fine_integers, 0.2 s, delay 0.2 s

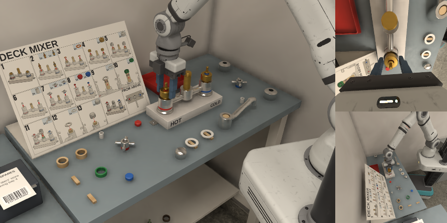R 514 289 104, -1 0 -100, -89 -45 1, 44. Camera -453 610 725, 78 -27 -57, -29 -95 4
51441,28882,10372,26726,-16449,-84,4417

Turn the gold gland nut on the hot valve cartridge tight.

51473,28893,10397,31184,-3781,-87,4417
